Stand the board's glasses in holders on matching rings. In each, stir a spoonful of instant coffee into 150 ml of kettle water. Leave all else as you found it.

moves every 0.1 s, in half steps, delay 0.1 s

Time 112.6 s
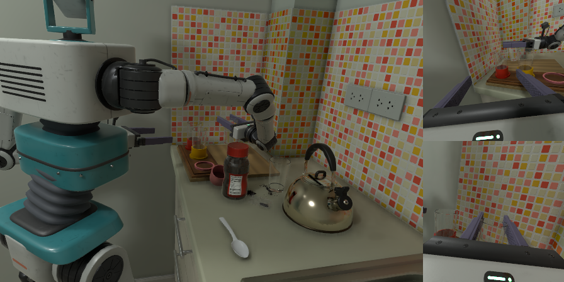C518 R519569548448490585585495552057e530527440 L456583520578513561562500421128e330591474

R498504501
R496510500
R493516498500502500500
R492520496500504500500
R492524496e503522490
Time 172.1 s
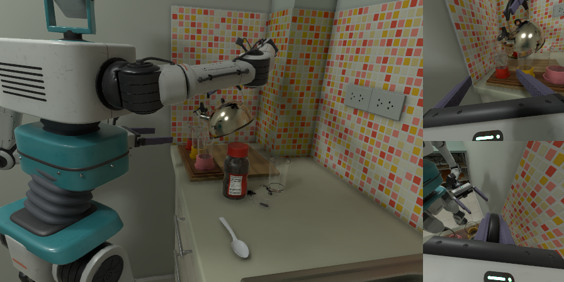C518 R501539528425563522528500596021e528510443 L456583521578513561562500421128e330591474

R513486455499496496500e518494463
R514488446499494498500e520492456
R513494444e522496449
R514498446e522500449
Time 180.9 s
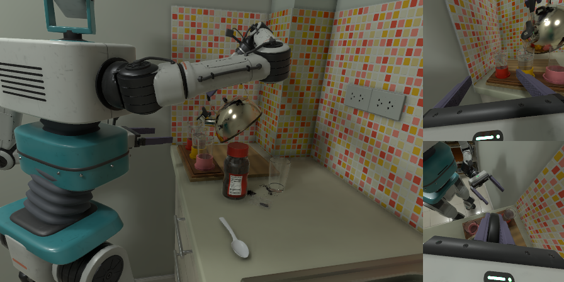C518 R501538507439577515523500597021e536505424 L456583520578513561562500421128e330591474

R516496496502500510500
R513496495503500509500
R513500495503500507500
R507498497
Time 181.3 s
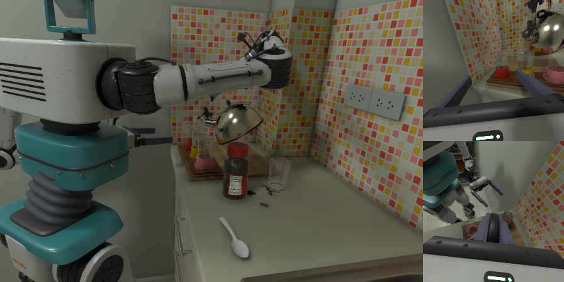C518 R504538506430570517523500597021e537509423 L456583521578513561562500421128e330591474

R502496499499500498500
R499494498
Re499494498
R501496497499500498500
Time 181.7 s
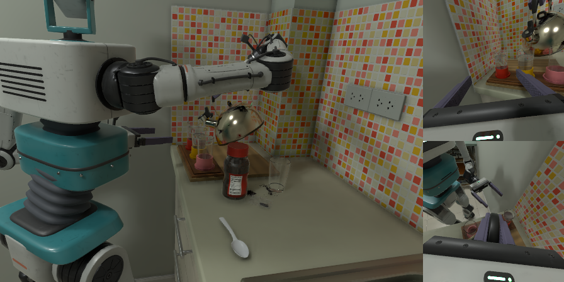C518 R505539506428568517523500597021e537510423 L456583521578513561562501421128e330591474

hold
hold
hold
hold
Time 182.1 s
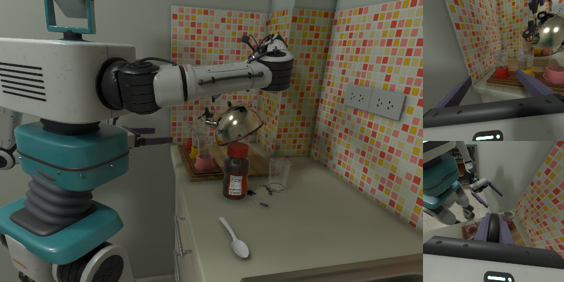C518 R505539506428567517523500597021e537510423 L456583521578513561562501421128e330591474

hold
hold
hold
R502494495499498498500
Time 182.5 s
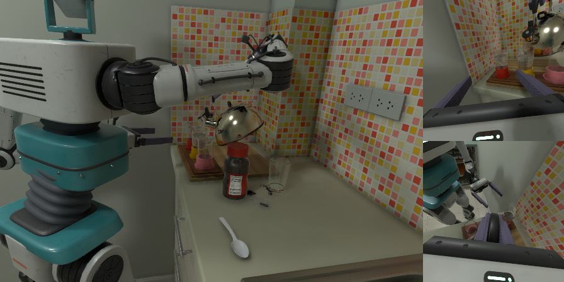C518 R505539506428567517523500597021e537510423 L456583520578513561562501421128e330591474

R504492488499494498500
R507490478499488498500
R510488469500482496500
R512488459500480496500
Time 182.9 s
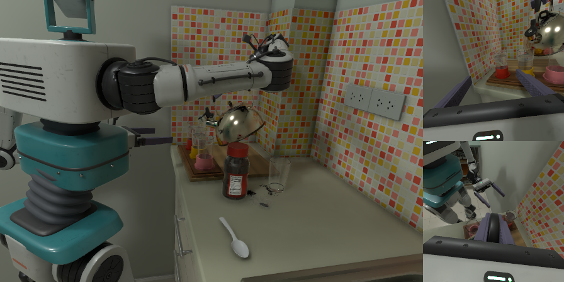C518 R506538504427567515520500598021e537509423 L456583520578513561562500421128e330591474

R514490452499482498500
R515494449499486498500e504498477
R513500450499490498500e507498472
R510502453e508500463
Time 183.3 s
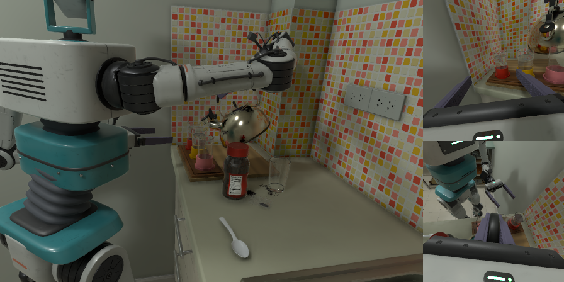C518 R509537493426567504505500600021e537509421 L456583520578513561562500421128e330591474

R509502460499498496500e506502466
R508500471e504500477
R504500483e501500487
R504498492e500500489
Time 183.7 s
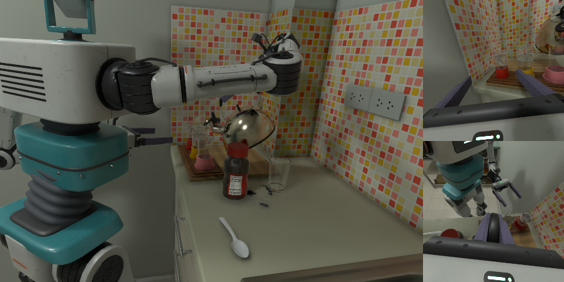C518 R511538485426567502503501600021e539510414 L456583520578513561562501421128e330591474

Re499494498
hold
hold
R500494500501500497500
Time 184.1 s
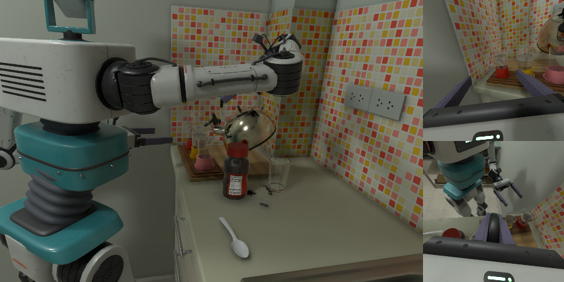C518 R511539484426567502503501600021e539510413 L456583520578513561562501421128e330591474

R500496500
R498496501500500496500
R496494500499500492500
R496494500500500489500
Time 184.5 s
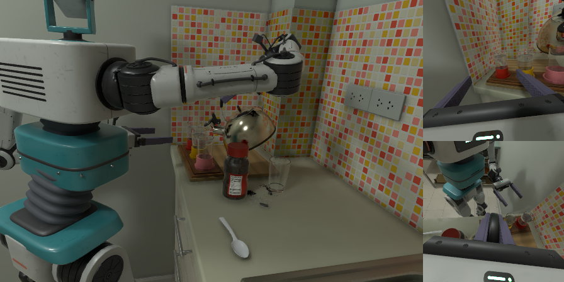C518 R511539484426567502503500600021e539510413 L456583520578513561562501421128e330591474

R496494500500500487500
R493492498500500487500
R492494501501500487500
R492494501501500487500
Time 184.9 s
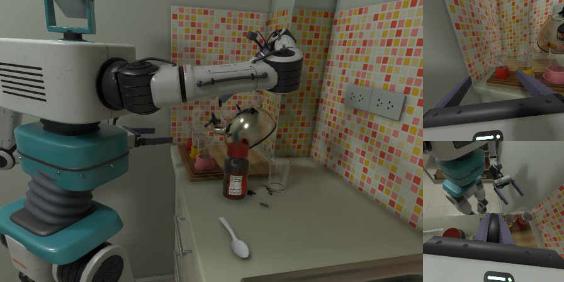C518 R510538484431573501503501600021e539508412 L456583520578513561562501421128e330591474

R493494498500500487500
R494494500499500485500
R494494500500500487500
R494494500500500489500
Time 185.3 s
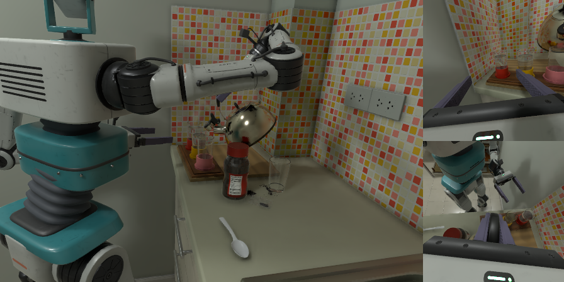C518 R508538484437578501503500600021e539507412 L456583520578513561562501421128e330591474

R496496500499500492500
R497494499499500492500
R497494499501500491500
R497494499501500491500
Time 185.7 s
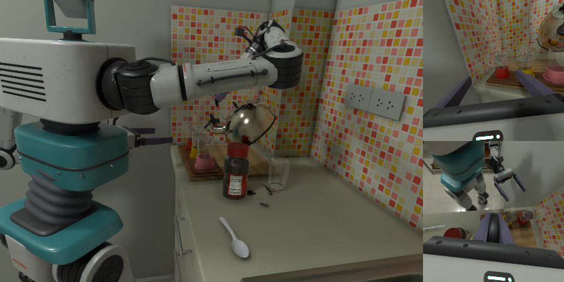C518 R507538484440580501503501600021e539506412 L456583520578513561562501421128e330591474

R497496499499500492500
R496496500499500492500
R496494500501500491500
R496494500501500491500
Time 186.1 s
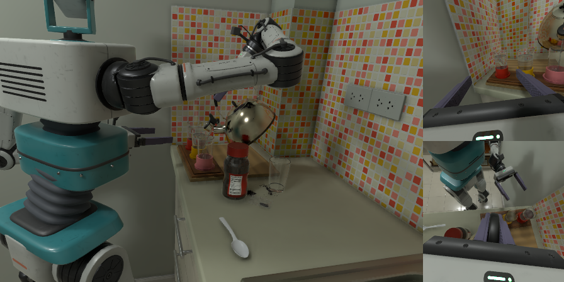C518 R506538484444583501503500600021e538505412 L456583520578513561562501421128e330591474

R498494501499500492500
R498494501499500492500
R497494499501500491500
R496494500501500491500
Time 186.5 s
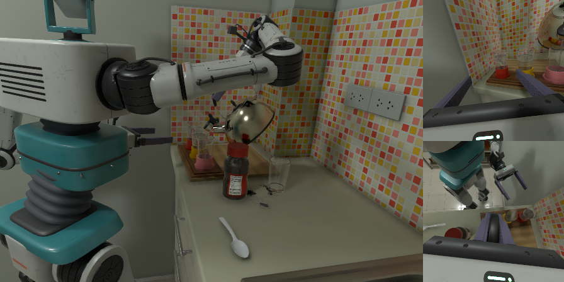C518 R505538484446584501503500600021e538505412 L456583520578513561562501421128e330591474

R496496500499500492500
R497496499499500492500
R497496499499500492500
R497494499501500491500
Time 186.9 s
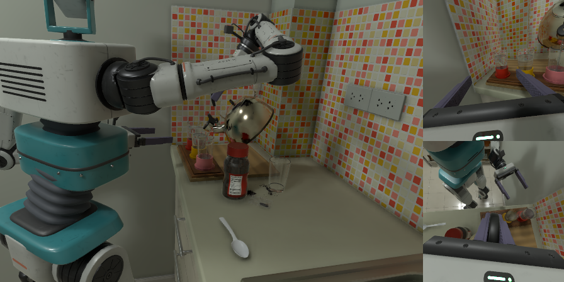C518 R504538484449586501503500600021e538504412 L456583521578513561562501421128e330591474

R496494500501498491500
R496494501499498492500
R498496501498500490500
R497496499
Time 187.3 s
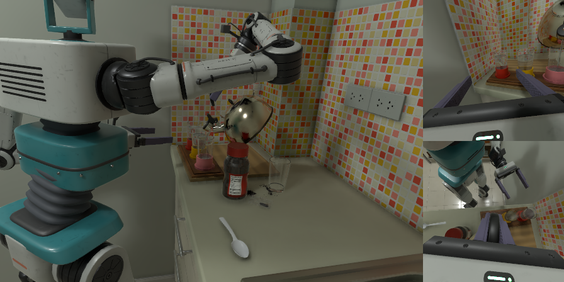C518 R503538484451587501502500600021e538503413 L456583520578513561562501421128e330591474

R497494499501500491500
R497494499501500491500
R496496500500500489500
R496496500
